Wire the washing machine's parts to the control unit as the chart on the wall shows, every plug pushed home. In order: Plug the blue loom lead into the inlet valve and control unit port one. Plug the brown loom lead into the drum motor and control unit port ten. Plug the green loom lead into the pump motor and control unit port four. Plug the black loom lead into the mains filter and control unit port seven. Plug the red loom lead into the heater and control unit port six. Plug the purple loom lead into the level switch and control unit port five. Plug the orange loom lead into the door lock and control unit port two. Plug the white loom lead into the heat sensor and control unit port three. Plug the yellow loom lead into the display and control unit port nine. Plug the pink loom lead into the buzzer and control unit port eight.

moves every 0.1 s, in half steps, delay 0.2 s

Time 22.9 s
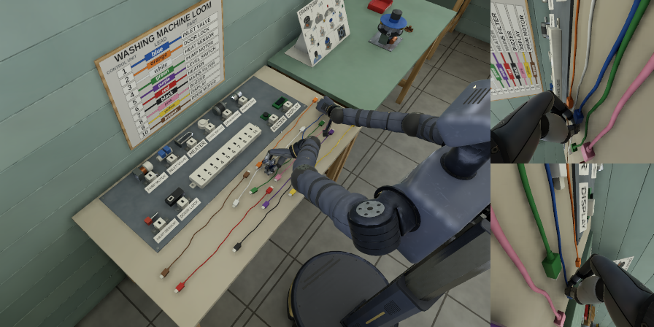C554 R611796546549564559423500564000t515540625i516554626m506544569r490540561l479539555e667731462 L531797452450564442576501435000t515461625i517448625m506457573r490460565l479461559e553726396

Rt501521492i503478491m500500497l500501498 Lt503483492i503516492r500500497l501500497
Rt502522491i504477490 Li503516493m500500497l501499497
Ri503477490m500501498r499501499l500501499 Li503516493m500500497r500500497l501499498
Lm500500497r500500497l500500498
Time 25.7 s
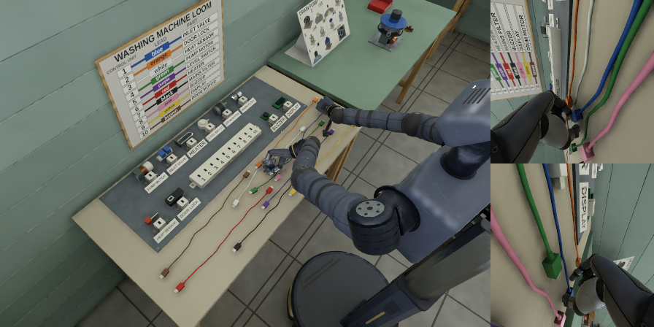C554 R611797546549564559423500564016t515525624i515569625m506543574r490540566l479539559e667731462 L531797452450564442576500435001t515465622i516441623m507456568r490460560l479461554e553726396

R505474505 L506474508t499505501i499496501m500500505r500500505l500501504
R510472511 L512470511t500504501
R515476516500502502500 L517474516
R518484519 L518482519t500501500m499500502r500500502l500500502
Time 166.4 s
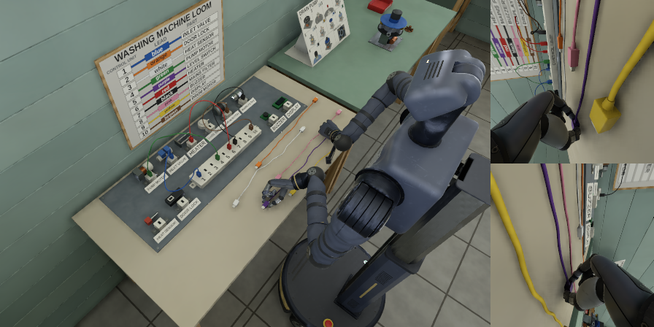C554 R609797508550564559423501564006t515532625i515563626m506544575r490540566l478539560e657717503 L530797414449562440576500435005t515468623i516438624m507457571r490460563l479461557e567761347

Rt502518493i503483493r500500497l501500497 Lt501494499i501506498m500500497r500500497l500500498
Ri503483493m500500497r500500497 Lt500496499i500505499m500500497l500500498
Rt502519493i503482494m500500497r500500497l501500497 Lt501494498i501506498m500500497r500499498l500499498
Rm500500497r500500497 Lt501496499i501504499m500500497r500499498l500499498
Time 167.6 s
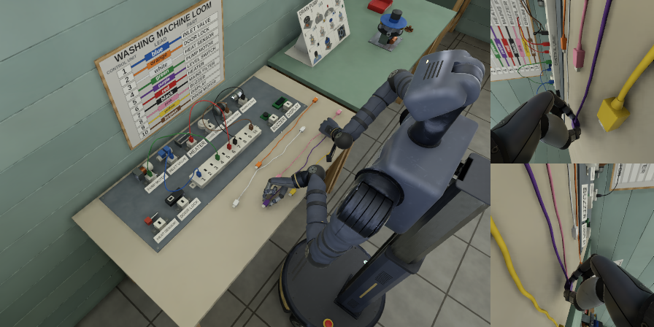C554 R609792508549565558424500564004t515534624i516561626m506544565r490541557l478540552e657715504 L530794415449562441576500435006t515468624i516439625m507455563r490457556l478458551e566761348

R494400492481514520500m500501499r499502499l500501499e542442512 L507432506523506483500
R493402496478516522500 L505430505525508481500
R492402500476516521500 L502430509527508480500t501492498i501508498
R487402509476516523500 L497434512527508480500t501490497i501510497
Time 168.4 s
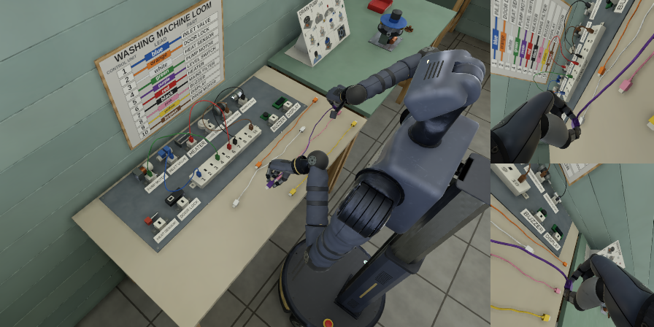C554 R604750507534591525439501579004t515534624i516561626m507545563r490543556l478541551e675692507 L531766420464589473569505427005t515467624i515439625m507455563r490457556l478458551e565761345

R454440530476516521500 L480476547527508480500e467494517
R438462536476516523500 L479486553527508480500e449490508
R424480541476516523500e464496514 L478494556527510480500t500492498i501508498e438486500
R422492543478516523500 L481498555525510481500t501490497i502510497e435482495
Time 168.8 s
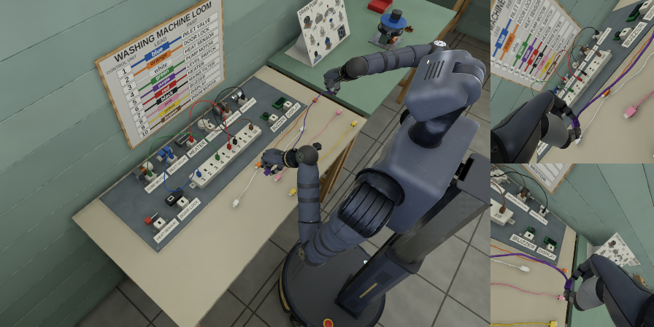C554 R595735513519598505449506586004t515534624i516561626m507545563r490543556l478541551e678686506 L528760430478597494565511425005t515467624i515439625m507455563r490457556l478458551e561760348

R427496540480514522500 L482498549523508483500t501488496i502512496e442482494
R445500530486510517500 L487500538518506486500t501487496i502514495e464488495
R467502519491508510500 L492500525514502491500t502485495i503516494e486496497
R486500509497504505500 L497500512507500496500t501487496i502514495e499500498
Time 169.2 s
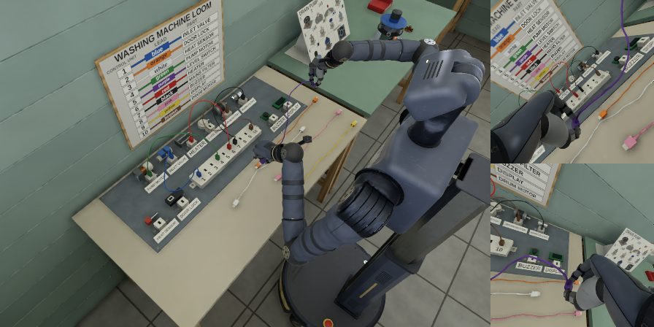C554 R578734521503599487457513589004t515534624i516561626m507545563r489543556l478541551e670686509 L524759442491599512562515423004t515467624i516439625m507455563r490457556l478458551e547757348

Lt501493498i501508498
Lt501494498i500507498
Li501507498
hold
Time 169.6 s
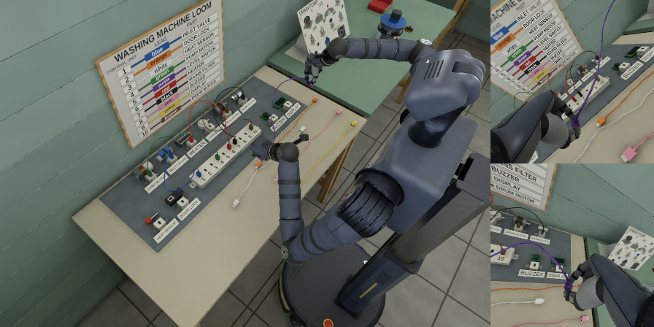C554 R575734522499599484459514590004t515534624i516561626m507545563r489543556l478541551e667687510 L524759445495598517562517423005t515467624i515439625m507455563r490457556l478458551e546756348

hold
hold
hold
B501500502
B508500513
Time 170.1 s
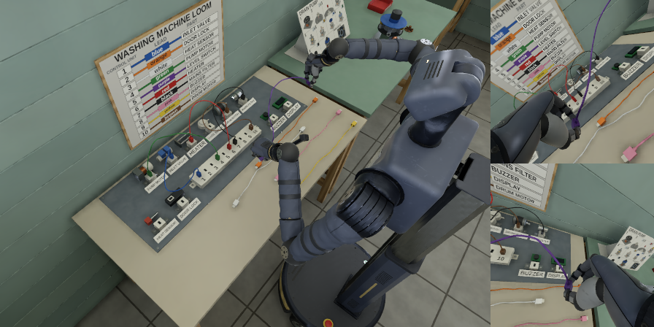C554 R575734522499599484459514590004t515534624i516561626m507545563r489543556l478541551e667687510 L524759445494598517562517423005t515467624i515439625m507455563r490457556l478458551e546756348

L500500500 B518500531
R489504502 L494502501 B527501546
B533502555
R490502500 B534502558
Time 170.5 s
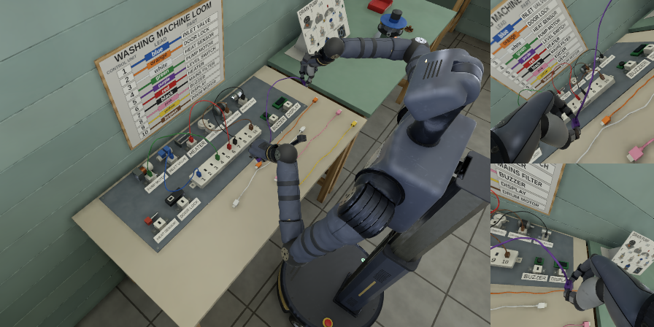C554 R566733522499599484455513588004t515534624i516561626m507545563r489543556l478541551e658687514 L519758442493598517566517426005t515468624i515439625m507455563r490457556l478458551e544756347

Rt503518494 L499500498 B531501552
B525501541
R509496498 B516500526
R508498500
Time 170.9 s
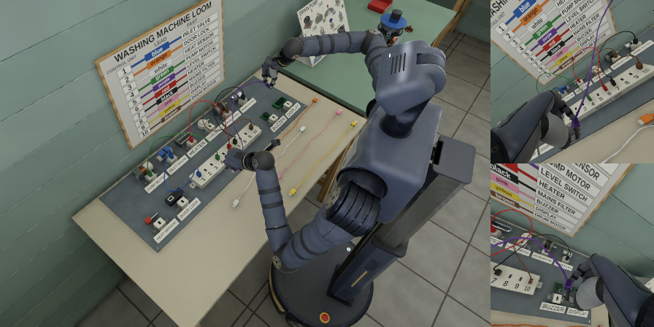C554 R528734518503599484441514579004t515534624i516561626m507545563r489543556l478541551e621687526 L496760432491598515577516439005t515468624i515439625m507455563r490457556l478458551e539756342

L506498501
hold
hold
hold
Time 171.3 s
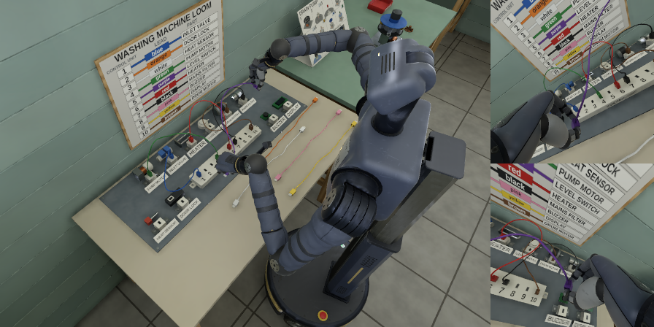C554 R520734516503599485437514577004t516534624i516561626m507545563r489543556l478541551e612687528 L491759428491598515580516442005t515468624i515439625m507455563r490457556l478458551e537756341

hold
hold
R504498501
L502498500
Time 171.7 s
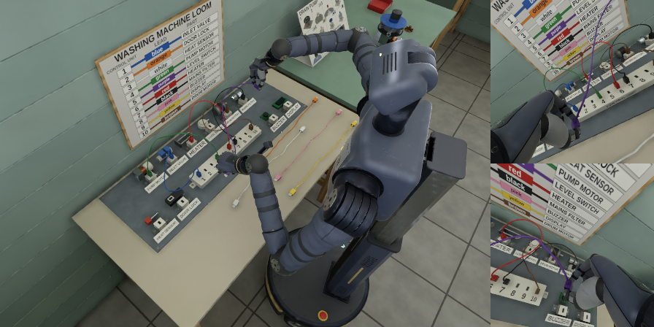C554 R519734516503599485437514576004t516534624i516561626m507545563r490543556l478541551e612687528 L491759428490598515580516442005t515468624i515439625m507455563r490457556l478458551e537756341

hold
hold
hold
hold
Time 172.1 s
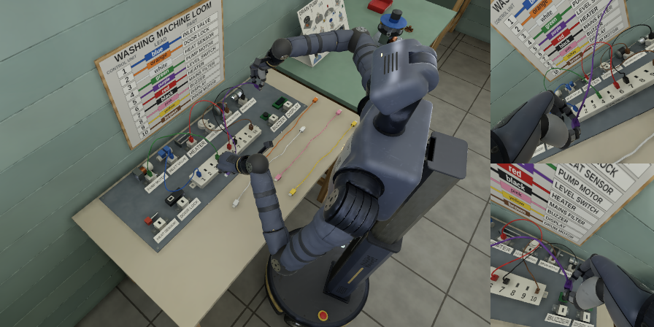C554 R520734516503599485437514576004t516534624i516561626m507545563r489543556l478541551e612687528 L491759428490598515580517442005t515468624i515439625m507455563r490457556l478458551e537756341

hold
L500500498
hold
hold
R485500501497500503500 L500500510500500498500e490496506
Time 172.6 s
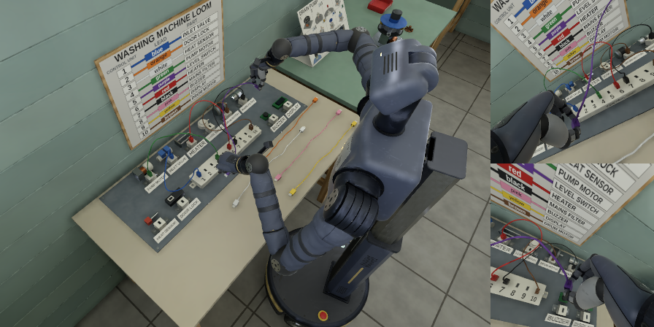C554 R520734516503599485437514576004t516534624i516561626m507545563r489543556l478541551e612687528 L491759428490598515580517442005t515468624i515439625m507455563r490457556l478458551e537756341

R467502502496498507500 L498500524503502497500e479492511
R439506504493498513500 L494502544504502493500e461484517
R419512505489498518500 L490506557505502489500e447476524
R408522507487496521500 L488508565507502487500t501492498i501508497e442470527
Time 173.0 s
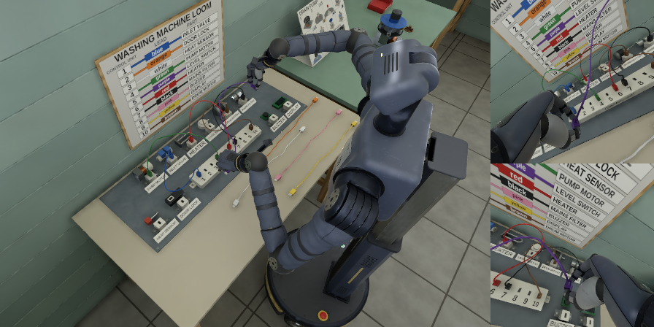C554 R515734516500598482436513576004t516534624i516561626m507545563r490543556l478541551e610688528 L491759432492598516580516442005t515468624i515439625m507455563r490457556l478458551e535755342

R406530506486496523500 L487512569508504485500t501490498i502510497e445468530
R410542505485496527500 L486516569508504485500t501488497i502512496e447466531
R417554503485496529500 L486522567508504483500t501486496i502513496e456466530
R427568503485496529500 L483528562508502483500t502485495i503515495e474476533
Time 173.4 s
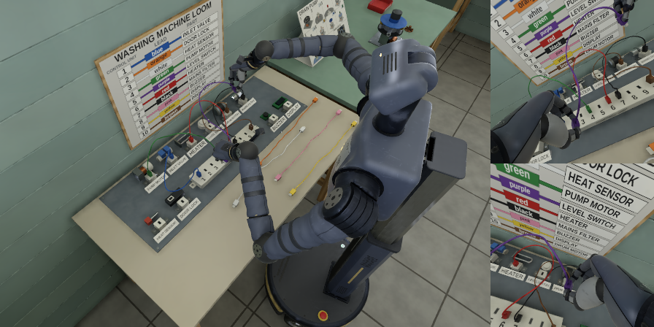C554 R494739517485595472432511573004t516534624i516561626m507545563r489543556l478541551e600692526 L488762447503598520580510440005t515467624i516439625m507455563r490457556l478458551e523749348

R438578501485496529500 L482530557510502484500t502483494i503517494
R451590500485498527500 L483534552510504486500
R463596501486498525500 L481536543509504488500
R475598500489498522500 L483538535507502489500t502484495
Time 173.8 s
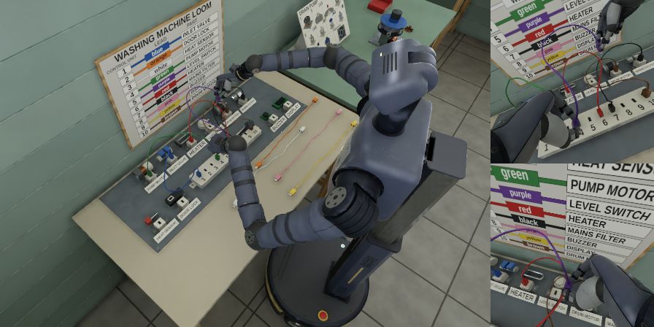C554 R478754517468586460428505569004t516534624i516561626m507545563r489543556l478541551e593702522 L485768460515595526579504439004t515466624i517439625m507455563r490457556l478458551e517744356

R484592498492498517500 L485536527504502491500
R490570498 L488528518
R494546499e485516486 L493518511
R498522500501502502500t501519493e493506494 L497508503t502486495i502515495
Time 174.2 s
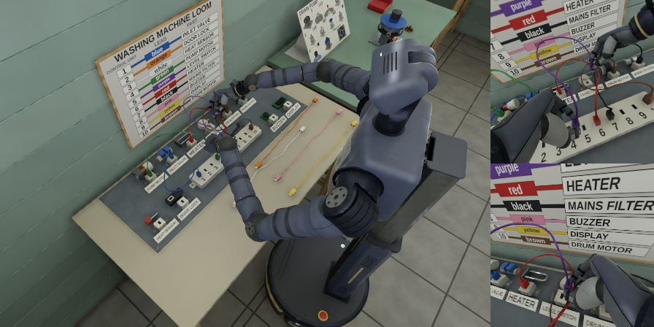C554 R473774517458577453426501567004t516534624i516561626m507545563r489543556l478541551e588714516 L482776467523593529578500438004t515467624i516439625m507455563r490457556l478458551e517742362

R500506500 L500502500t501491497i501510497
Lt501493498i500508498
hold
R500500500
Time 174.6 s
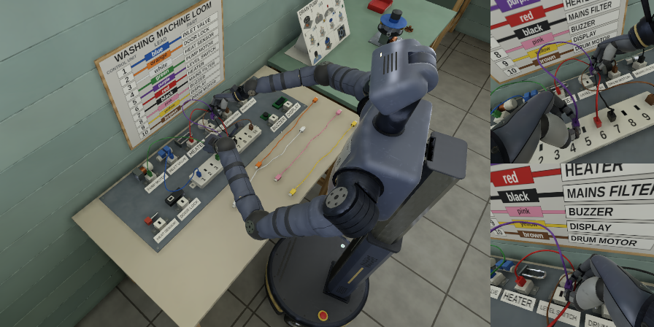C554 R472778517456577454427499568004t515534624i516562626m507545563r489543556l478541551e586716515 L481778468523593529578500438005t515467624i516439625m507455563r490457556l478458551e517742364

hold
hold
hold
hold
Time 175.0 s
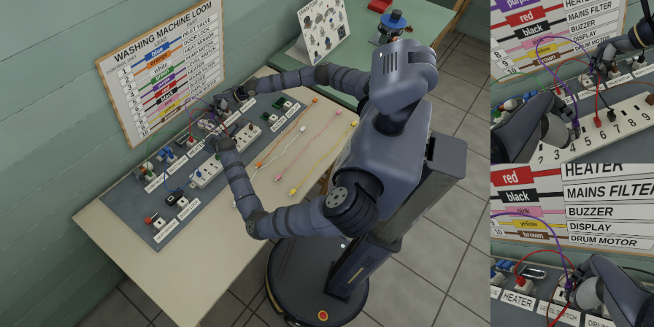C554 R472778517456577454427499568004t515534624i516562626m507545563r489543556l478541551e586716514 L481778468523593529578500438005t515467624i515439625m507455563r490457556l478458551e517742364

hold
hold
hold
hold
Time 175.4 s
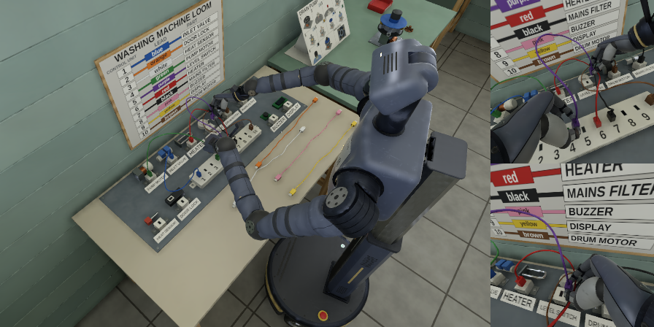C554 R472778517456577454427499568004t515534624i516562626m507545563r489543556l478541551e586716514 L481778468523593529578500438005t515467624i515439625m507455563r490457556l478458551e517742364

hold
R497502495 L503502505502500500500
R492504490 L508504508
R488506483 L512506511
R486510482500502500500 L513508513500498502500
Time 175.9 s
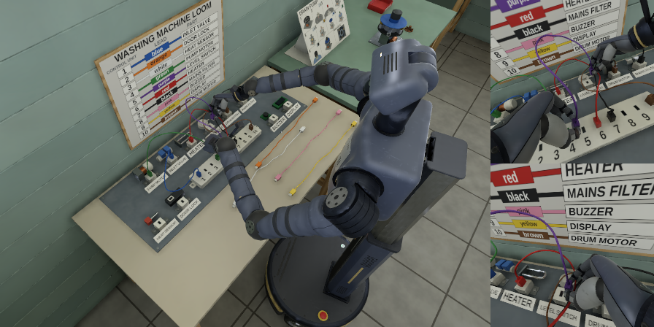C554 R472779517456577454427499568004t515534624i516562626m507545563r489543556l478541551e586716514 L481778469523593530578501438005t515467624i515439625m507455563r490457556l478458551e518742364

R489514485 L512512511501498504500
R493514488 L510516509
R496512493 L507514506
R497510497 L504510501
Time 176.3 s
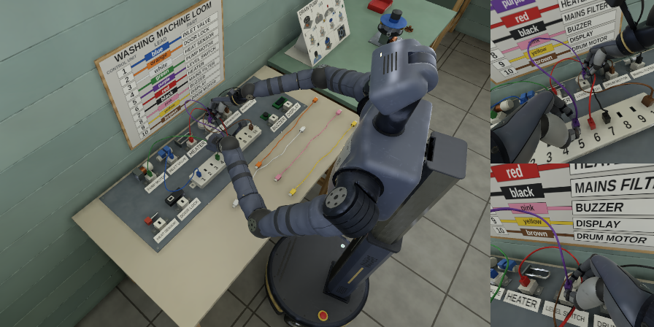C554 R469781513456577454427500569004t515534624i516562626m507545563r489543556l478541551e584718512 L484779471521593530579502438005t515467624i515439625m507455563r490457556l478458551e519743366

hold
R500502498
L500500500
hold
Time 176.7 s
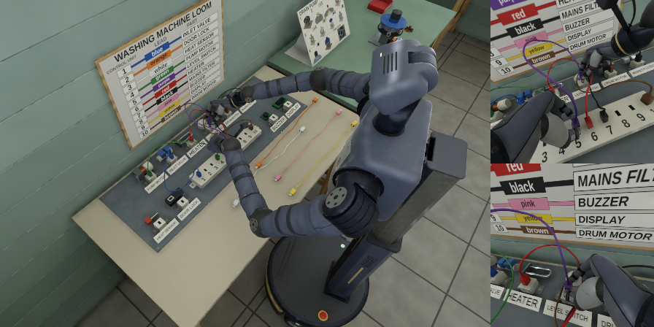C554 R468783512456577454427500569004t515534624i516562626m507545563r489543556l478541551e583719511 L485782472521593530579503438005t515467624i515439625m507455563r490457556l478458551e520744366

hold
hold
hold
hold
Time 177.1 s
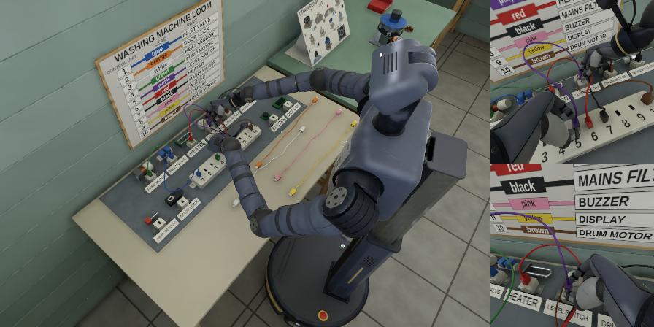C554 R468783512456577454427499569004t515534624i516562626m507545563r489543556l478541551e583719511 L485782472521593530579503438005t515467624i515439625m507455563r490457556l478458551e521744366

hold
hold
hold
hold
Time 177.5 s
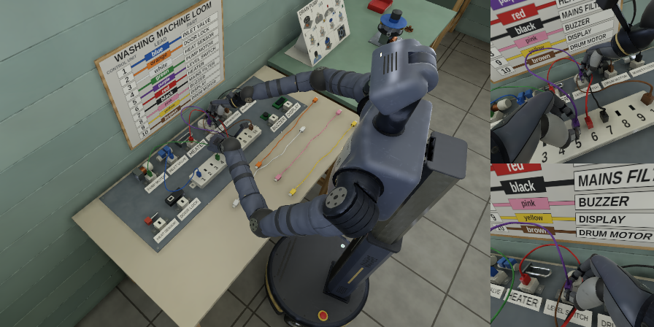C554 R468783512456577454427499569004t515534624i516562626m507545563r489543556l478541551e583719511 L485782472521593530579503438005t515467624i515439625m507455563r490457556l478458551e521744366

hold
hold
R500502500502500500500t503526490i504474489 L500502498500500502500t501489497i502512496
R500504500501502502500t503527489i504473488 L500504498t501488497i502513496
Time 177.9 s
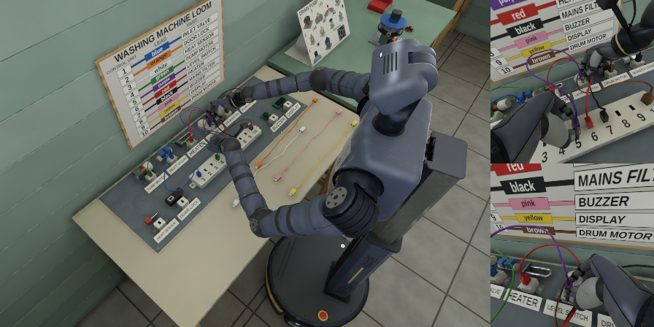C554 R468783512456577454427499569004t515534624i516562626m507545563r489543556l478541551e583719511 L485782472521593530579503438005t515467624i515439625m507455563r490457556l478458551e521744366

R500506500t503528488i504472487 L500508498
R500506500 L500508500
R500506500 L499508498
R500506500 L497506495
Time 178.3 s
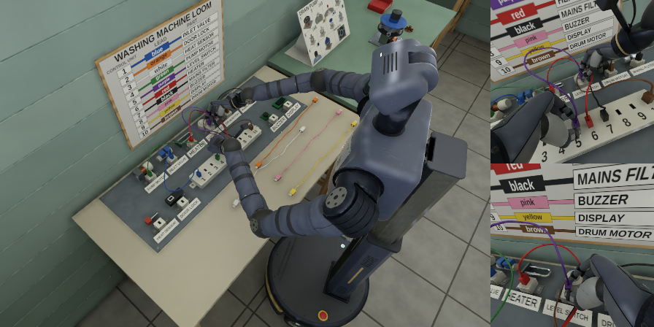C554 R468784512455577455428498569003t513535624i518561626m506545563r489543556l478541551e583720510 L485783472520593530579503438005t515467624i515439625m507455563r490457556l478458551e521744366

R500508500 L496508493t502486495i503515495
R500508500 L494508492t502483494i503517494
R500510500 L494510492t502480493i503520492
R502512500 L494510492t502478492i503523491
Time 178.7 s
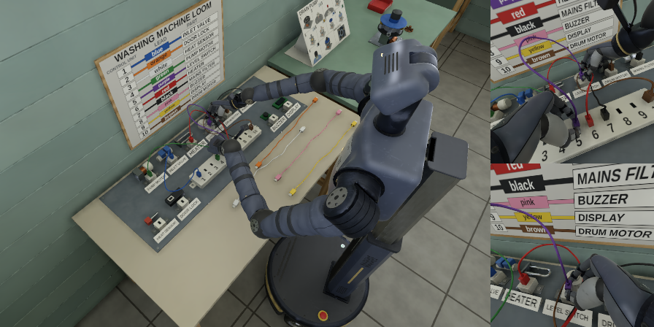C554 R468784512454577455428498569003t513535624i518561626m506545563r489543556l478541551e582721510 L484783471520593530578504438004t515467624i516439625m507455563r490457556l478458551e521744366

R502514500 L494512492t503475490i505525489
R502516500 L494516492t503473489i505527488
R502518500 L494516492
R502520500 L494518492
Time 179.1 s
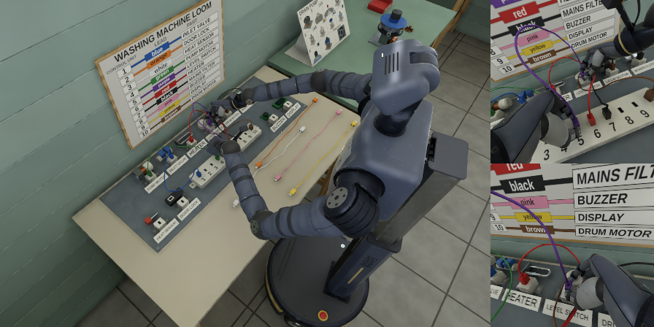C554 R468784512454576455428497569003t513535624i518561625m506545563r489543556l478541551e583721510 L484783470519593531578504438004t516466624i515439625m507455563r490457556l478458551e521744365

hold
hold
hold
hold
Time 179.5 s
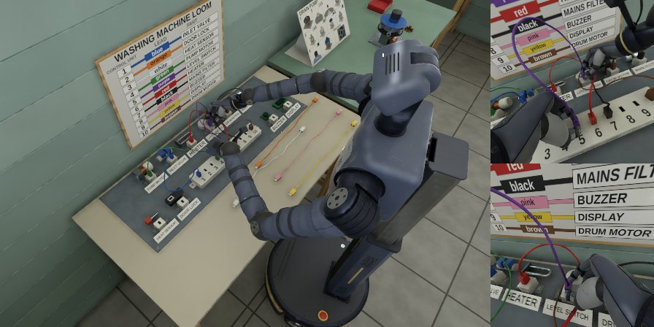C554 R468784512453576455428497569003t513535624i518561625m506545563r489543556l478541551e582721510 L483784470519593531578504438003t516466624i517439625m507455563r490457556l478458551e521744364

hold
hold
hold
hold
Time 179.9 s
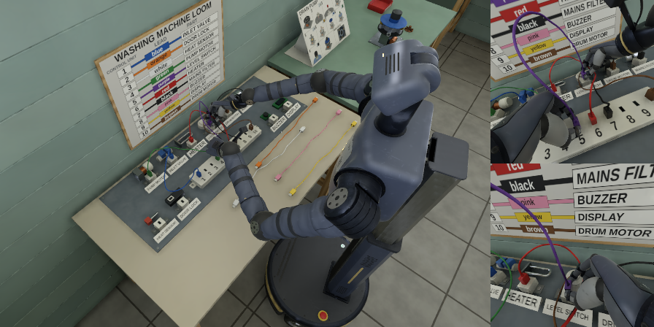C554 R468784512453576455428497569003t513535624i518561625m506545563r489543556l478541551e582721510 L483784470519593531578504438003t516466624i517439625m507455563r490457556l478458551e521744364

hold
hold
hold
hold
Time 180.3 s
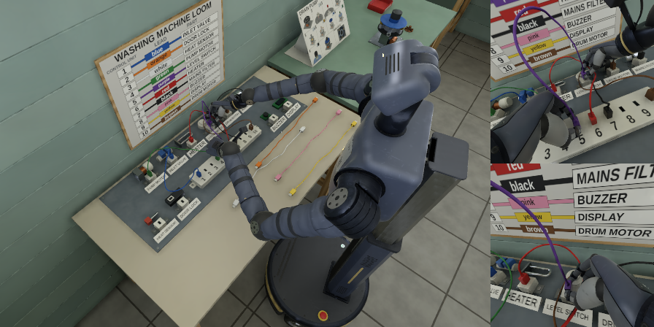C554 R468785512453576455428497569003t513535624i518561625m506545563r489543556l478541551e582721510 L483784470519593531578504438003t516466624i517439625m507455563r490457556l478458551e521744364

hold
hold
hold
hold
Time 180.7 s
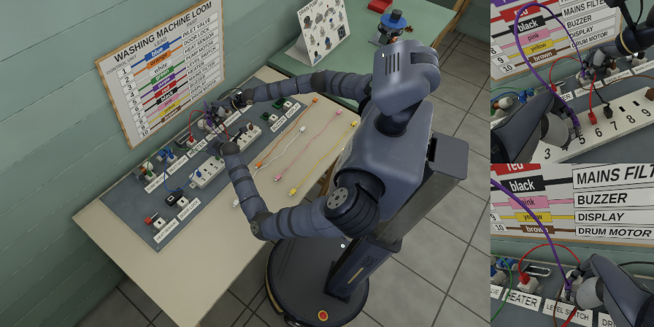C554 R468785512453576455428497569003t513535624i518561625m506545563r489543556l478541551e582721510 L483784470519593531578504438003t516466624i517439625m507455563r490457556l478458551e521744364

hold
hold
hold
hold
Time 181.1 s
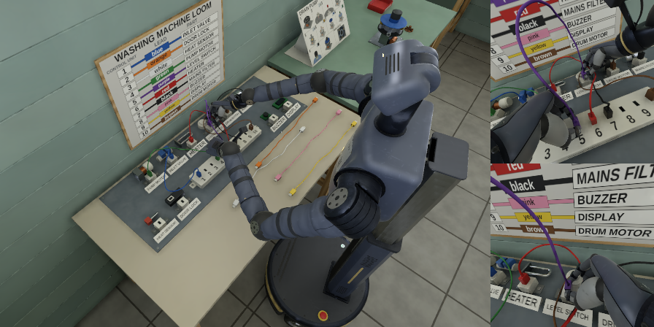C554 R468785512453576455428497569003t513535624i518561625m506545563r489543556l478541551e582721510 L483784470519593531578504438003t516466624i517439625m507455563r490457556l478458551e521744364

hold
hold
hold
R500514500
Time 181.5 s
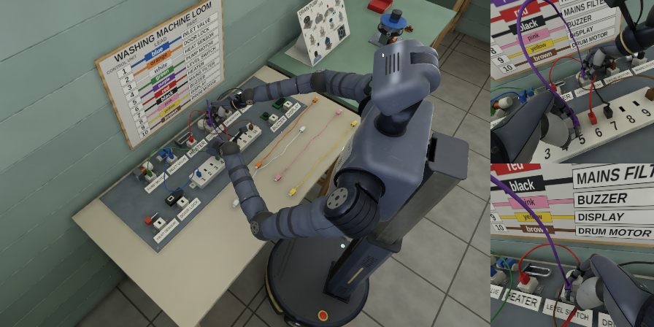C554 R468785512453576455428497569003t513535624i518561625m506545563r489543556l478541551e582721510 L483784470519593531578504438003t516466624i517439625m507455563r490457556l478458551e521744364

R500508500
R500504500
R500500500
R500498500
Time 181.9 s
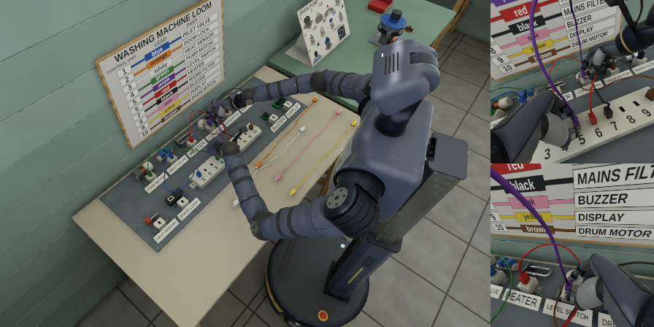C554 R469784512454576455428498569003t513535624i518561625m506545563r489543556l478541551e583721510 L483784470520593531578504438003t516466624i517439625m507455563r490457556l478458551e521744364

R500494502
R500492502
R498494501
hold
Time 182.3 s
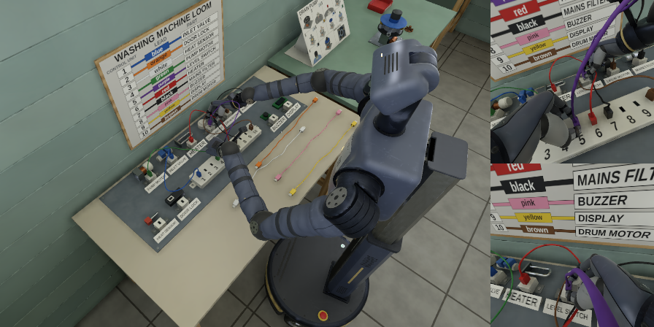C554 R469783512455577455428498569003t511535624i518561625m506545563r489543556l478541551e583721510 L483784470520593531578504438003t516466624i517439625m507455563r490457556l478458551e521744364

hold
hold
hold
hold
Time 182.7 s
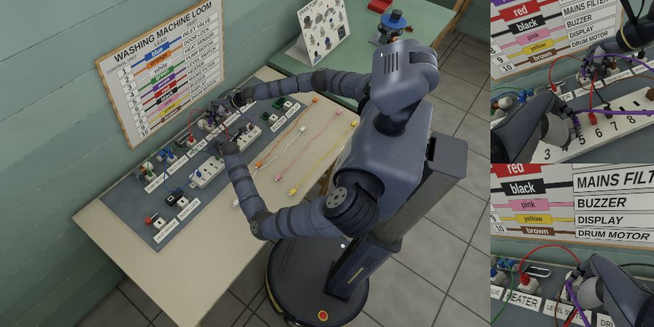C554 R469783512455577455428498569003t511535624i518561625m506545563r489543556l478541551e583720511 L483784470520593531578504438003t516466624i517439625m507455563r490457556l478458551e521744364

R496502499
hold
hold
hold
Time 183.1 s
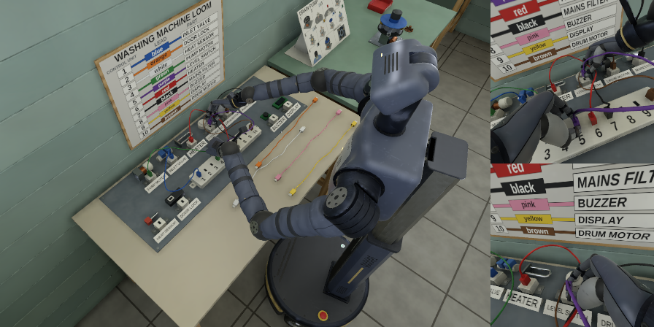C554 R468783512455577455428498569003t511535624i518561625m506545563r489543556l478541551e583720511 L483784470520593531578504438003t516466624i517439625m507455563r490457556l478458551e521744364

hold
R498502500499504498500
R498502500496508493500
R498502500492514490500
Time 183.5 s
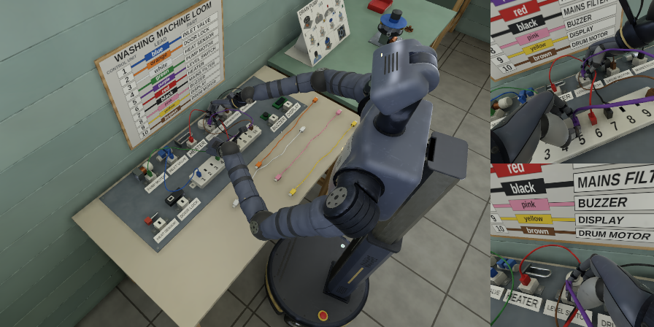C554 R468783512455577455428498570003t511535624i518561625m506545563r489543556l478541551e583720510 L483784470520593531578504438003t516466624i517439625m507455563r490457556l478458551e521744364

R498500500489518487500
R498502500489520487500
R496500499489520487500
R497502497490516489500
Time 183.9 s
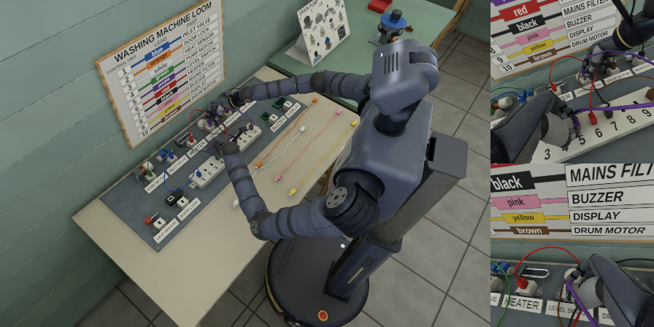C554 R468783512456577455437509577003t511535624i518561625m506545563r489543556l478541551e583722509 L483784470520593531578504438003t516466624i517439625m507455563r490457556l478458551e521744364

R498502500494512492500
hold
hold
hold
